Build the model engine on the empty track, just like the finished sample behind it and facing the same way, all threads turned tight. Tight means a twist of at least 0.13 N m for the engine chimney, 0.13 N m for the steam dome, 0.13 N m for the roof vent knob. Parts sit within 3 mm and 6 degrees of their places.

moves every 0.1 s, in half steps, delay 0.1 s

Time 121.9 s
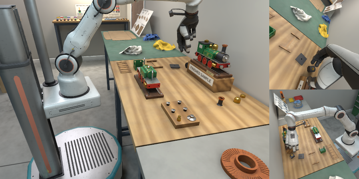C529 R579568497521596484495518598050t522531676i534602678m509602677r486557594l470556585e470506468

hold
hold
hold
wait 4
R497492497
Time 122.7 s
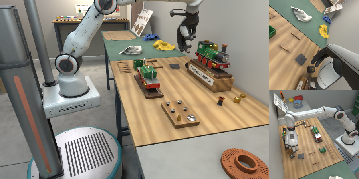C529 R580568497521596484494517598050t522531676i534602678m509602677r486557594l470556585e471507468

R497480497e497480500
R497464500e497462500
R499450502e500454500
R497450500e500458500
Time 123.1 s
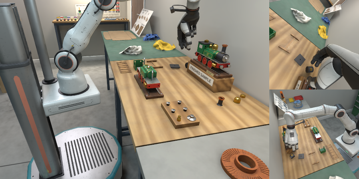C529 R579562497521596484494517598050t522531676i534602678m509602677r486557594l470556585e470502468

R498452499e500458500
R498462499e500458500
R498476499e500470500
hold
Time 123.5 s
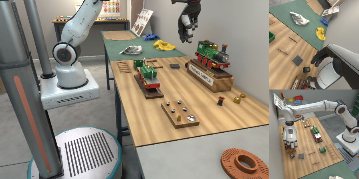C529 R579552497521596484494517598050t522531676i534602678m509602677r486557594l470556585e471491468

hold
hold
hold
R496510502500492497500
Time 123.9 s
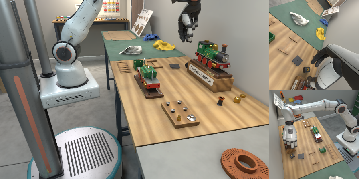C529 R579553497521596484494517598050t522531676i534602678m509602677r486557594l470556585e471491468

R495524506500482497500
R492540509500474497500
R491548511500470497500
R490554512498466496500
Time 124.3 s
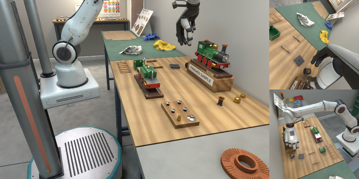C529 R579559498525596487480518596050t522531676i534602678m509602677r486557594l470556585e471492468

R493556515498466496500
R506556518500464497500
R525556521498464499500
R545546522498472499500
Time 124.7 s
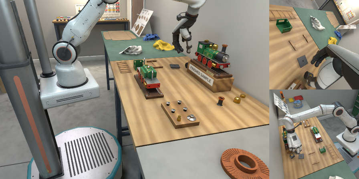C529 R581573503531595495452520585050t522531676i534602678m509602677r486557594l470556585e479499471

R556536523500478497500
R551534520500484497500
R534536513500490497500
R516524506
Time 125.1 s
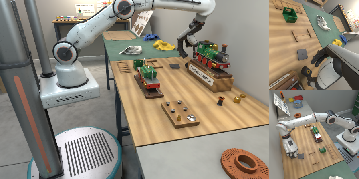C529 R592582508532595499441521578050t522531676i534602678m509602677r486557594l470556585e492515474

R504506501
hold
R498496499500500500500
R498498499
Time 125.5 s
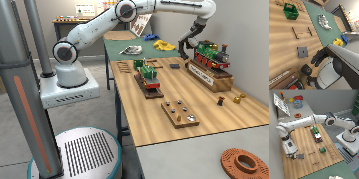C529 R592583508533595499441521578050t522531676i534602678m509602677r486557594l470556585e492516474

hold
hold
R497508500
R497526500
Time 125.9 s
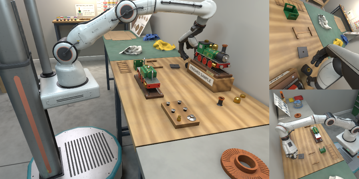C529 R592584508532595499441521578050t522531676i534602678m509602677r486557594l470556585e493516474

R498534499
R498532499
R498524499
R497524500
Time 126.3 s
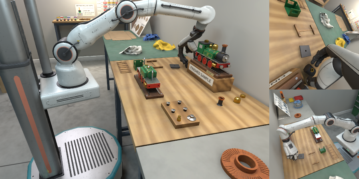C529 R592590508532595499441521578050t522531676i534602678m509602677r486557594l470556585e493517474

R497518500
hold
hold
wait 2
Rt500503500i500498500m500498500
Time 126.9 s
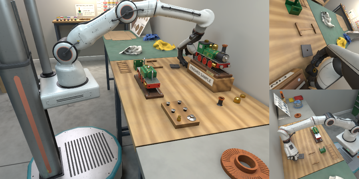C529 R592594508532595499441521578049t522531676i533602678m509602677r486557594l470556585e493517474

Rt500504500i500496500m500496500
Rt500504500
Rt500504500i500496500m500496500
Ri500496500m500496500
Rt499503500i500496500m500496500
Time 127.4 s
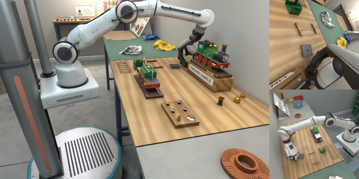C529 R592594508532595499441521578040t522535676i533597678m509597677r486557594l470556585e493517474

Rt499503500i500496500m500496500
Rt500499500i500501500m500496500
Rt501506499i500498499m500498499r500500499l500500499
Rt502517496i499493498m500494497r500500496l500500496
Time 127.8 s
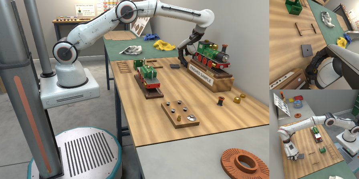C529 R592594508532595499441521578036t521536677i533594678m509593678r486557594l470556585e493517474

Rt502527493i499488497m499490496l501501496
Rt502526493i499488497m499489496r500500496l501501496
R496494499i498486497m499487496r500500496l501501496
R491476498r500500496
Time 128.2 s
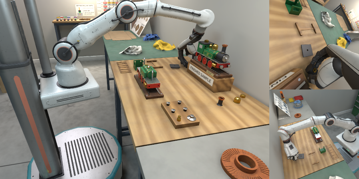C529 R592594508532595499441521578032t522540676i534594678m509593677r486557590l470556580e493517474

R478454495t502525492r499501496l500501497
R455440488r499501496l500501497
R434436479500504500500
R432432466500516500500m500488495r500501496l500501497
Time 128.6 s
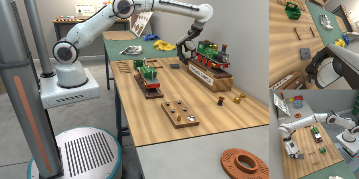C529 R588586507533594499441521578032t522540676i533594678m508593678r486558584l470558576e488509473

R441438458502526501500
R452456455500532503500
R459470450500536503500r500502499l500501499
R461480450499538502500
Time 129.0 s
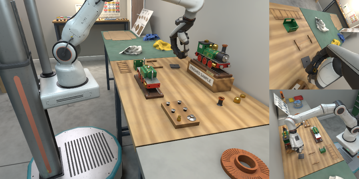C529 R574573497532594492459521589032t522540676i533594678m509593678r486559581l469559573e468489467

R464484449499538502500
R464484452500536500500r499502499
R466484451500536500500
R464484449500536500500
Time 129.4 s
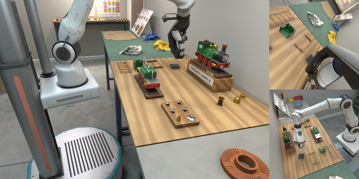C529 R566570485529594484485521597032t522540676i533594678m509593678r486561580l469560572e455482464

R464484449499536502500
R463484451499536502500
R466484451500536500500
R466484451500538500500
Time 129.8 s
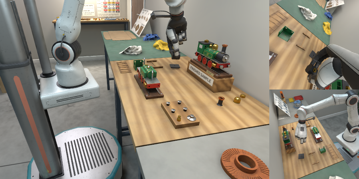C529 R559568475523595478509521597032t522540676i533594678m509593678r485561579l469560572e446478463

R464484449499538502500
R466484451499536502500
R467486449497536500500
R467486449498536499500
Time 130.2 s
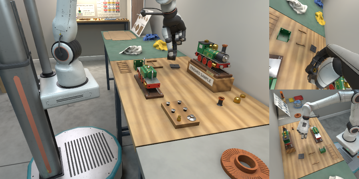C529 R552565464516595472536520591032t522540676i533594678m509593678r485561579l469560572e434475462

R466484451498536499500
R464484449499536502500
R465486448499536502500
R467486449499536502500
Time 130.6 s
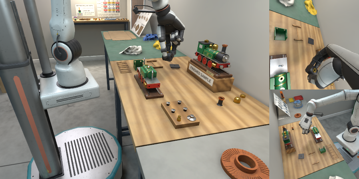C529 R544562452508595469560520577032t522540676i533594678m509593678r485561579l469560572e424474463

R467484449497538500500
R467484449497538500500
R469486450499536502500
R468488447499536502500
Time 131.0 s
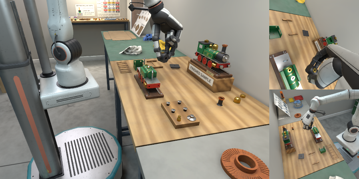C529 R536559441499595468580520557032t522540676i533594678m509593678r485561579l469560572e416474465

R468492447497536500500
R466500451497534500500
R469512456499530502500
R476522467499522502500t501525493i499486496
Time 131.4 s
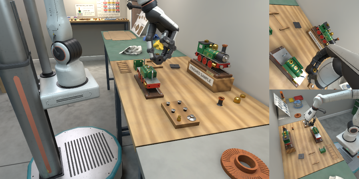C529 R528559429489595471593520530032t522540676i533594678m509593678r485561579l469560572e410474467

R484526479497514500500
R492518491
hold
R500498500499500502500
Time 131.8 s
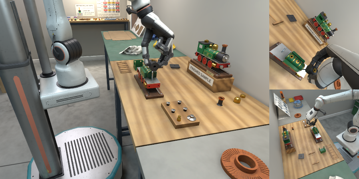C529 R525563424486595472596520521032t521539676i534593678m509593678r485561579l469560572e409474468

hold
hold
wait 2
R500500503
hold
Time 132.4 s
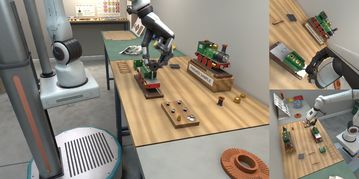C529 R525563424486595471596521521032t521539676i534593678m509593678r485561579l469560572e409474468

hold
hold
hold
R498500499500500497500
R498500499499502494500
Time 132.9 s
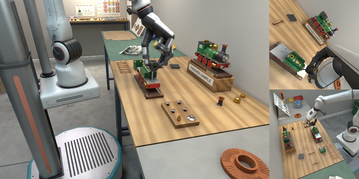C529 R525563425486595471596520521032t521539676i534593678m509593678r485561579l469560572e409474468

R497502500
R499506502
R500512500
R500520500
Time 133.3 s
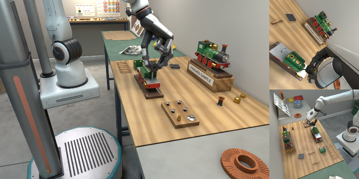C529 R525565425488595471596518520032t521539676i534593678m509593678r485561579l469560572e408474468

R499528502
R499534502
R500536500t503525493
R500534500
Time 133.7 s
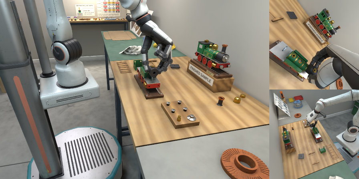C529 R525571425488595471596519520032t521539676i534593678m509593678r485561579l469560572e410474468

R500526500
R502516501500502497500
R502512501501504498500
R502504501
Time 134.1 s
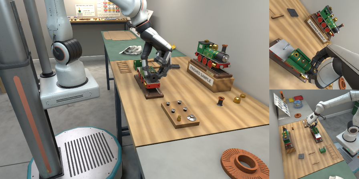C529 R525577425488595471597518519032t522539676i534593678m509593678r485561579l469560572e412474467

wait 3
Rt502519495i498490497m499491497
Rt501507499i499496499m500497499
Rt500499500i500501500m500501500
Rt500499500m500501500
Rt500499500i500502500m500502500
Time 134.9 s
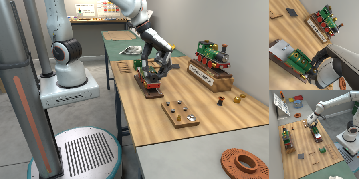C529 R525577425488595472597518518035t521537677i534594678m509594678r485561579l469560572e412474467

Rt500498500i500502500m500502500
Rt500495500i500506500m500506500r500499502l500499502
Rt500492500i500507500m500508500r500500505l500500504
Rt500495500i500508500m500506500r500499506l501498505
R500500500i500504500r501495506l502497508
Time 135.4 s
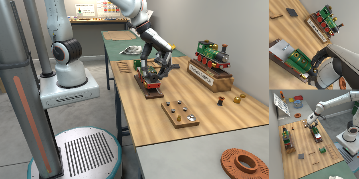C529 R525577425488595472597518518047t521532677i534600678m509600678r486561582l468559574e412474467

R500496500i500501500r500496506l502497505
R500480500i500499500r500499506l501498504
R500460500r500501505l500500503
R502450501r500500503l500500503
